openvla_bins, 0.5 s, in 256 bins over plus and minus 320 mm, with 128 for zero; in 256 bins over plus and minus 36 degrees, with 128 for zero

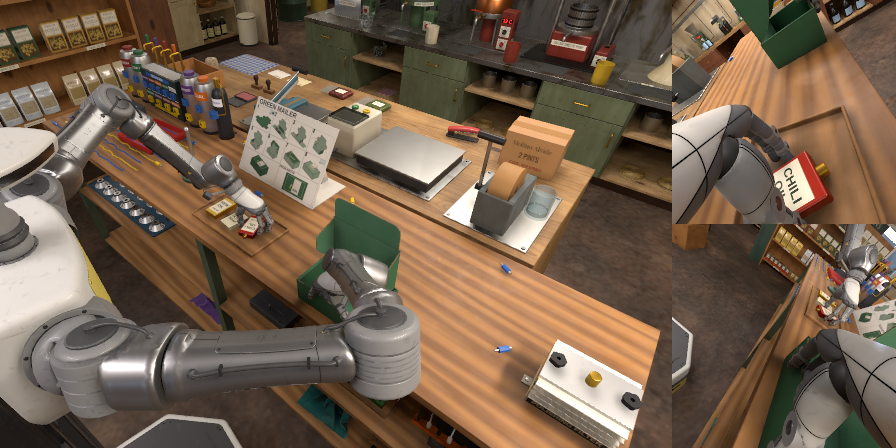R -23 223 1075, -2 75 66, -73 -47 50, 74, tips 9 -10 133, 16 112 134, 6 47 80, -11 43 71. L -275 16 1378, 0 76 65, -94 -22 25, 64, tips 10 1 134, 25 -70 136, 7 -88 135, -11 -70 132. Base. Camera 935, 0 -76 -65

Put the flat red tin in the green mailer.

128 128 128 128 128 128 181 128 128 128 128 128 128 128 128 128 128 128 128 128 128 128 128 128 128 150 128 128 128 128 128 128 128 128 128 128 127 128 128 128 128
